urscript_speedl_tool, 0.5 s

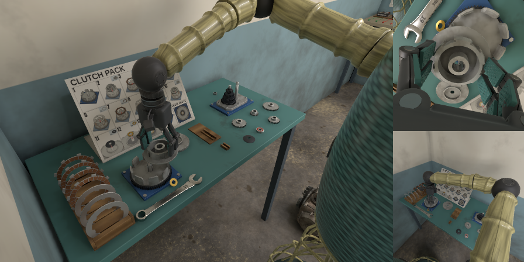R -116 478 559, 1 100 -1, -94 1 35, 78. Base. Camera 597, 0 60 80, 100 1 0

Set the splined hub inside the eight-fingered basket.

speedl(in_tool([0.051, 0.051, 0.008, 0.01, 0.01, 0.15]), a=5)
rq_move(99)
set_base([0.000, 0.000, 0.000])
